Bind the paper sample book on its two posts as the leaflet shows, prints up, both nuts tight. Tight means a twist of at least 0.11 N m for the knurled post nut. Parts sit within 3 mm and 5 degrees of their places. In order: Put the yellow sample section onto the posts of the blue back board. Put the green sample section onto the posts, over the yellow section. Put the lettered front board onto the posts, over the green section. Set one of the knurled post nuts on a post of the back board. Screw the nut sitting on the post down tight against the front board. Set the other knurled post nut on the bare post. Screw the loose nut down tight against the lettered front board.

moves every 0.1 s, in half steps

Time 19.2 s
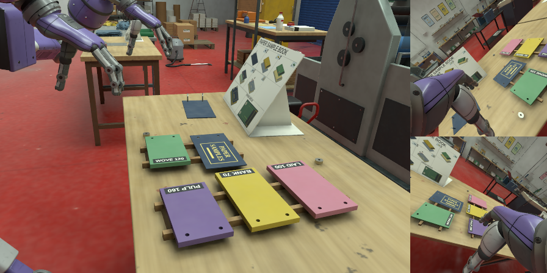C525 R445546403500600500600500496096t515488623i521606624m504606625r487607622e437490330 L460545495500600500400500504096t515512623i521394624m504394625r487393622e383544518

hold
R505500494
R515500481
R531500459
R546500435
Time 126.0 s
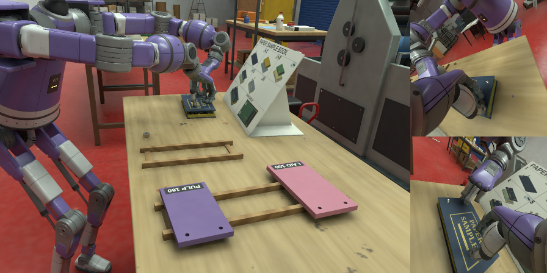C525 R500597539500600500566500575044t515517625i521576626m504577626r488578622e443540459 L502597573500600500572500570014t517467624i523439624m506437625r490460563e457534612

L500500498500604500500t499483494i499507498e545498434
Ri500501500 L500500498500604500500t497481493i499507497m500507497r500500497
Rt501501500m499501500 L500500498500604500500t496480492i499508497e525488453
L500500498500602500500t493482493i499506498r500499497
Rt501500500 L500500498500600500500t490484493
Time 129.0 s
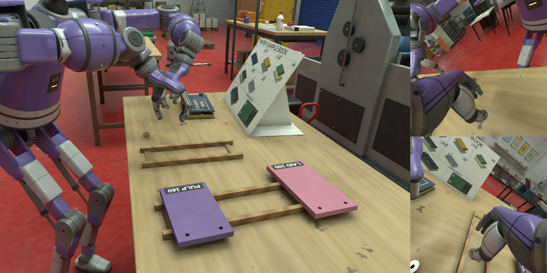C525 R479582458500600500600500507045t515517624i521577626m504577625r488578622e402528402 L473590510501600502550498587036t515479624i524428625m506428625r490460566e466526597

R495498481e490496496 L457504412496438499500e513452455
Re496496497 L464500421496446499500e511434441
R500502500 L466502430498452500500e507430426
L467502436498456500500e507454430
L467502440498458500500e511498441
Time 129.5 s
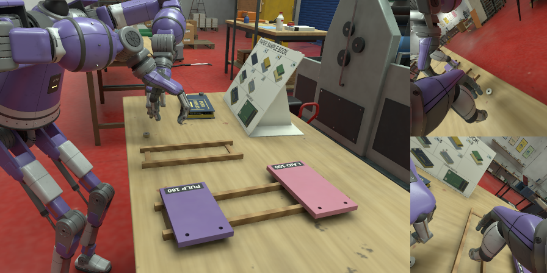C525 R479582455499600500600501504045t515517624i521577626m504577625r488578622e400528401 L463591489500600501503499600036t515479624i524428625m506428625r490460566e469511581

L471502441498460500500e518536452
L479500452498466500500e516548462
L485500463498474500500
L493500481498486500500
hold
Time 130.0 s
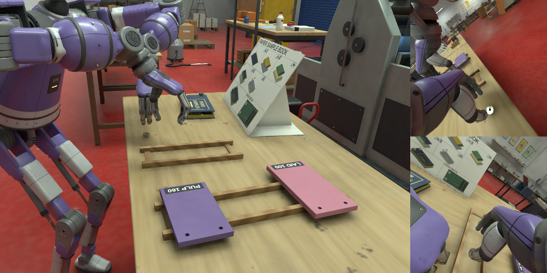C525 R479582456499600500600501504045t515517624i521577626m504577625r488578622e400528401 L458591478500600500477500597036t515479624i524428625m506428625r490460566e472519571

hold
hold
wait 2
L498500502
hold
hold
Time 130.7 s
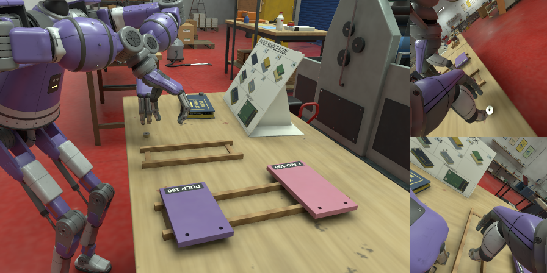C525 R479582456499600500600501505045t515517624i521577626m504577625r488578622e400528401 L458591478501600500477500597036t515479624i524428625m506428625r490460566e472519571

L500504502
L499516504
L499530504
L501544504
L501552504500498502500
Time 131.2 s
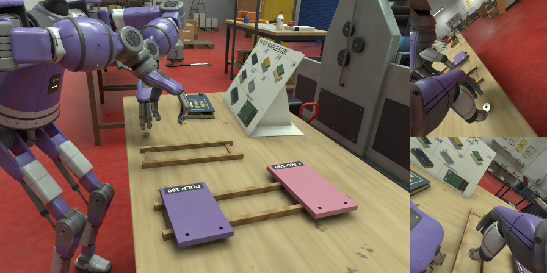C525 R479582456499600500600501504045t515517624i521577626m504577625r488578622e400528401 L458597479500600500477500597036t515479624i524428625m506428625r490460566e473524571

L502546502
L500534500
L500520500e501512496
L500508500e501498496
hold
